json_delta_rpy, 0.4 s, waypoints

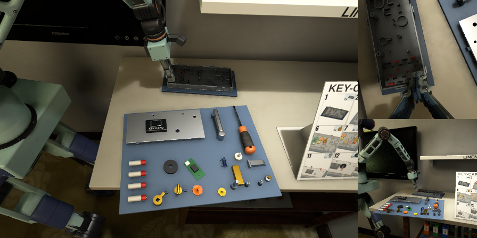R 392 372 51, 24 6 -97, 15 -99 -3, 0. Base. Camera 506 -229 613, -7 59 -81, 99 16 3

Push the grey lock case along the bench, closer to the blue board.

{"arm": {"position": {"x": 5.0, "y": 3.5, "z": -2.4}, "rotation": {"roll": -3.1, "pitch": 12.4, "yaw": -4.0}}}
